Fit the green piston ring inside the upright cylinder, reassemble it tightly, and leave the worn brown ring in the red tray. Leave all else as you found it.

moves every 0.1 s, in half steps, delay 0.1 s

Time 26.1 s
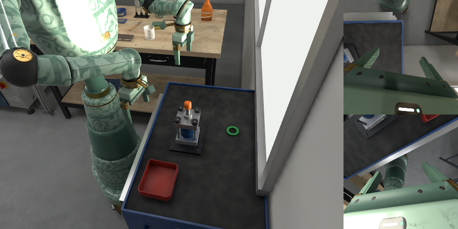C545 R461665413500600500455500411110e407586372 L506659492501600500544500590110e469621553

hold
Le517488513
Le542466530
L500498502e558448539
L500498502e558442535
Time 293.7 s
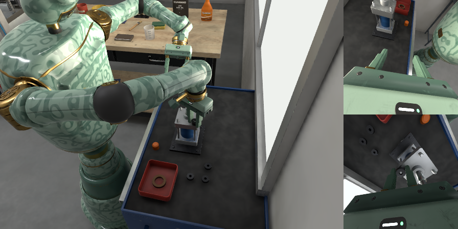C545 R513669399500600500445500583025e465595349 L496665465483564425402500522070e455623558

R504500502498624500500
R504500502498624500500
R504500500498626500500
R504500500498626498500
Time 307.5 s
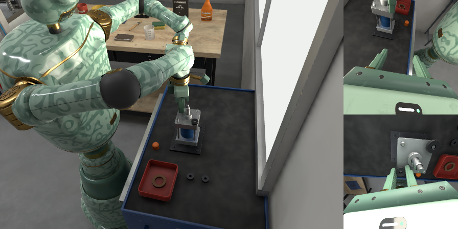C545 R501668418500600500508500400025e466593358 L496665465483564425402500522070e455623558

R498498502500516500500
R498498502500536500500
R498498502500572500500
R498498502500604500500
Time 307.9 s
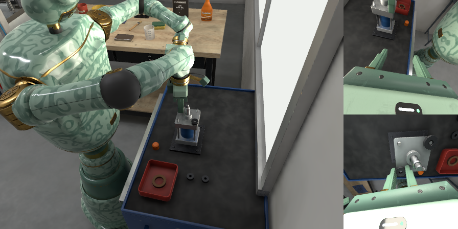C545 R501668418500600500482500402025e466593358 L496665465483564425402500522070e455623558

R498498502500622498500
R498498500500626498500e500498500
R498498500500626500500
R498498500500626500500
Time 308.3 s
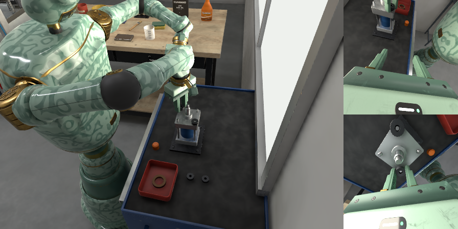C545 R502668418500600500412500452025e466594357 L496665465483564425402500522070e455623558

R498498502500624500500
R498498502498624500500
R498498502498626500500
R498498502500626500500
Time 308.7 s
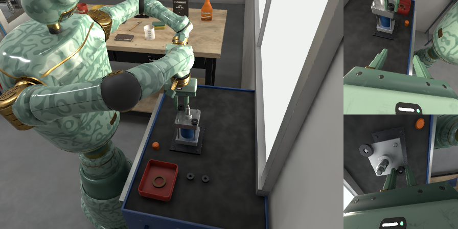C545 R502668418500600500408500539025e467594357 L496665465483564425402500522070e455623558

R496498502500626500500
R496498502500624500500
R496498502500624500500
R496498502498624500500
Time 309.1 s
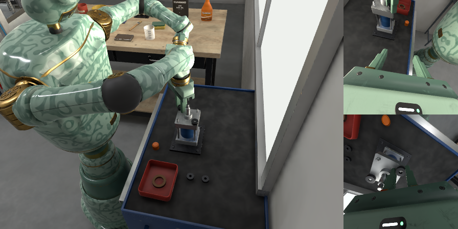C545 R502668418500600500473500596025e467596357 L496665465483564425402500522070e455623558

R496498502498624500500
R496498502498626500500
R496498502500624500500
R496498502500626502500
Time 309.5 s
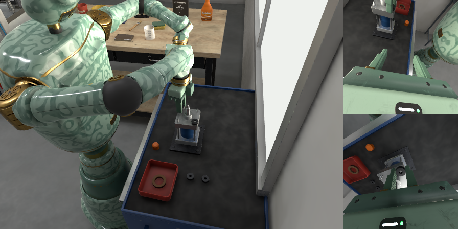C545 R502668418501600500558499581025e467597356 L496665465483564425402500522070e455623558

R496498502500626502500
R496498504500624500500
R496498504500624502500
R496498504500616502500e500502500
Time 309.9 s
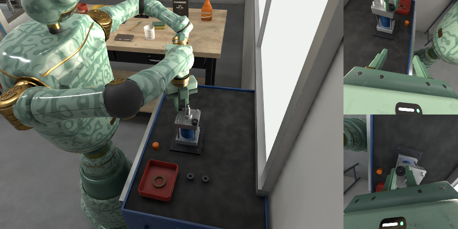C545 R502668418500600500600500505025e467599355 L496665465483564425402500522070e455623558

R496498504500576500500
hold
R496498504500504502500
hold
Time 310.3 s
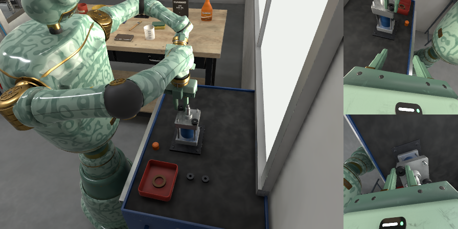C545 R502668418500600500596500471025e467599355 L496665465483564425402500522070e455623558

hold
R498498502500500500500
hold
hold
hold
R498498500500500500500
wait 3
R498498502500496500510
R498498502500482500505
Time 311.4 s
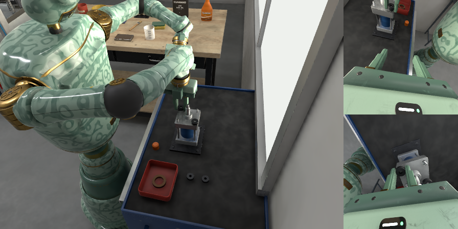C545 R502668418501600500596499471025e467599355 L496665465483564425402500522070e455623558

R498498502500462500500
R498500502500428502500
R498500500500396502500
R500500500500378500500
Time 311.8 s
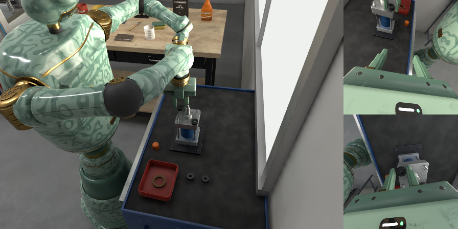C545 R501668418500600500600500508030e467598356 L496665465483564425402500522070e455623558

R500500500502376500500
R498500500502374500500
R498498500500374500500
R500498500500376500500
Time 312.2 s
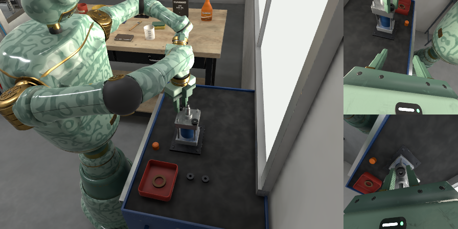C545 R501668418500600500556500583030e467596357 L496665465483564425402500522070e455623558

R500500500500376500500
R500500498502376500500
R498498498502374500500
R498498500502374500500
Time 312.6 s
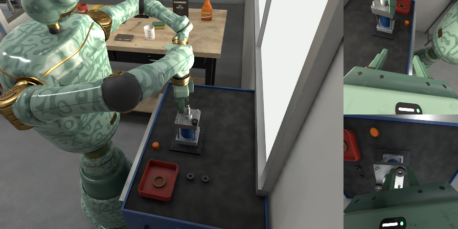C545 R501668418500600500471500596030e467595357 L496665465483564425402500522070e455623558

R498500500500374500500
R500500500500374500500
R500498500500374500500
R500498500502376500500
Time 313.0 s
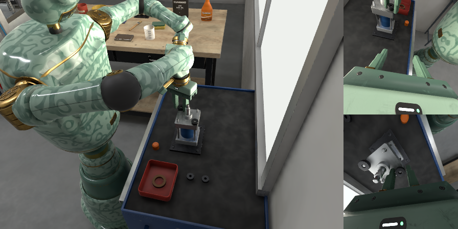C545 R501668418500600500407500536030e467594358 L496665465483564425402500522070e455623558

R500500500502376500500
R500500498500376500500
R498498500500374500500
R498498500500374500500
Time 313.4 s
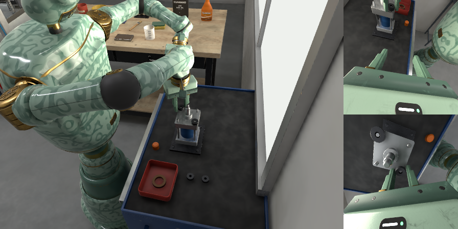C545 R501668418500600500414500449030e466593358 L496665465483564425402500522070e455623558

R500500500500374500500
R500500500500376500500
R500500500500386502485
R498498498500442502500
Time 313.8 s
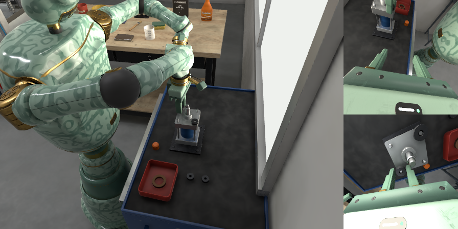C545 R501668418500600500486500401030e466593358 L496665465483564425402500522070e455623558

R498498502502506500500
R498498500500566500500
R498498500500604500500
R498500500500622500500
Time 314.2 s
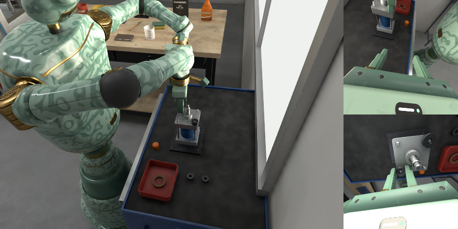C545 R501668418500600500472500404024e466593358 L496665465483564425402500522070e455623558

R498500500500624500500
R498498500500626500500
R498498500498626500500
R498500500498626500500
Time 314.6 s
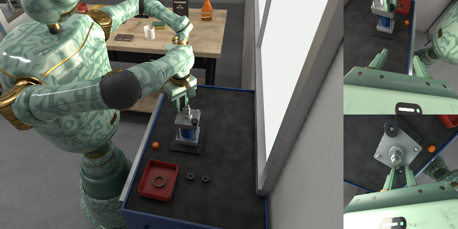C545 R502668418500600500408500462024e466594357 L496665465483564425402500522070e455623558

R498500500498626500500
R498498500498624500500
R498498500498624500500
R498498500498626500500
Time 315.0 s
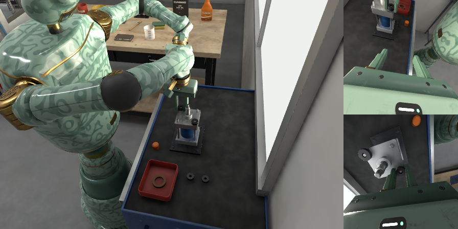C545 R502668418500600500413500549024e467595357 L496665465483564425402500522070e455623558

R498498500500624500500
R498498500500626500500
R498498500498624500500
R498498500498626500500
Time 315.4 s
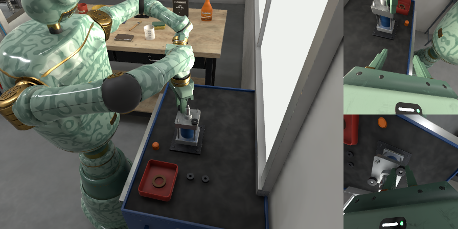C545 R502669418500600500484500599024e467596356 L496665465483564425402500522070e455623558

R498498502498624500500
R498498502498624500500
R498498502498626500500
R498498502500626502500
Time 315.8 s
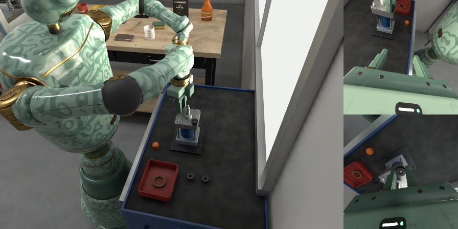C545 R502669418501600500567499574024e467597356 L496665465483564425402500522070e455623558

R498498502500624502500
R498498502500624500500
R498498502500616500500
R498498502500574502500
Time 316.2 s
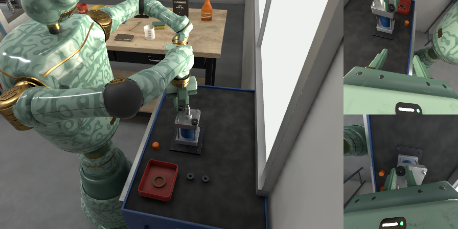C545 R502669418501600500600500494024e467599355 L496665465483564425402500522070e455623558

R498498502500530502500
hold
hold
R498498502500484500510
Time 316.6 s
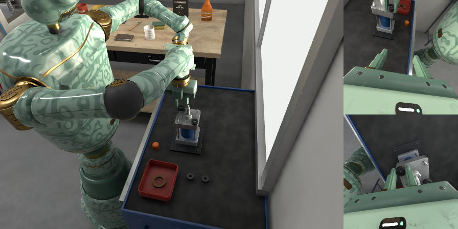C545 R502669418500600500596500471024e468599355 L496665465483564425402500522070e455623558

R498498502500462500506
R498498502500426502500
R500500500500394502500
R500500498500378500500
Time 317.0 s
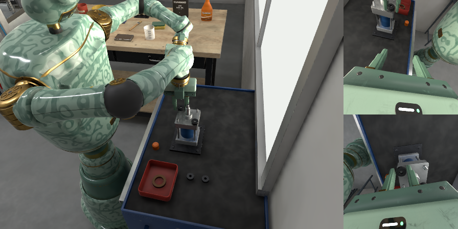C545 R501668418500600500600500508030e467598356 L496665466483564425402500522070e455623558

R500500498500376500500
R498498500502376500500
R498498502502374500500
R500500500500374500500
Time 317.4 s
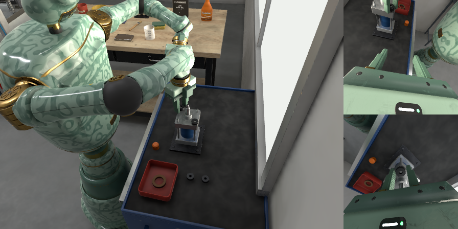C545 R501668418500600500556500583030e467596356 L496665465483564425402500522070e455623558

R500500500500376500500
R498500500502376500500
R498498500502376500500
R500498498500374500500
